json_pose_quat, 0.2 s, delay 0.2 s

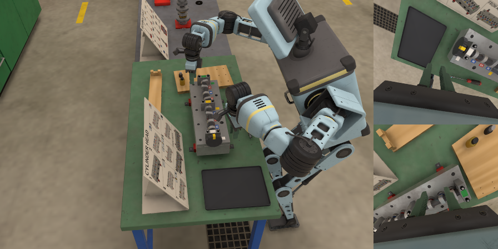R 538 -197 199, 0 1 -100, -28 -96 -1, 42. L 410 228 249, 1 0 -100, 20 -98 1, 21. Base. Camera 618 1098 1229, -2 -69 -72, -100 7 -4
{"right": {"position": [0.538, -0.197, 0.199], "rotation": [0.003, -0.990, 0.141, 0.000], "gripper": 0.042}, "left": {"position": [0.410, 0.228, 0.249], "rotation": [0.002, 0.995, 0.100, 0.005], "gripper": 0.021}, "base": [0.000, 0.000, 0.000]}

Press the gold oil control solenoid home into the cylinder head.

{"right": {"position": [0.571, -0.312, 0.197], "rotation": [-0.001, -0.998, 0.066, -0.002]}, "left": {"position": [0.366, 0.325, 0.283], "rotation": [-0.001, 0.989, 0.147, 0.001]}}
